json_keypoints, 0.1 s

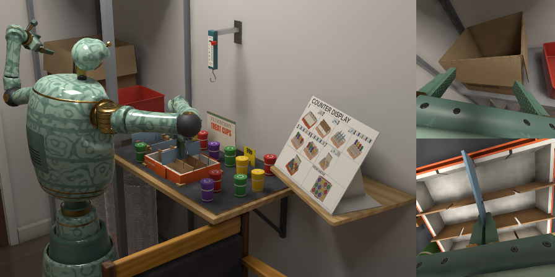R 383 -246 84, 3 0 -100, 1 -100 0, 2. L 185 631 423, 82 41 -41, 16 -83 -53, 110. Base. Camera -895 -2140 1033, 56 75 -36, 80 -60 -1
{"right": {"points": [379.4, -246.0, 203.6, 382.4, -235.0, 83.6, 382.6, -257.3, 83.7]}, "left": {"points": [86.7, 581.6, 471.8, 195.0, 576.8, 388.9, 174.4, 685.3, 457.4]}, "base": [0.0, 0.0, 0.000]}

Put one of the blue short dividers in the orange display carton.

{"right": {"points": [378.3, -246.2, 199.3, 381.3, -236.3, 79.3, 381.5, -256.3, 79.3]}, "base": [0.2, -0.2, 0.000]}
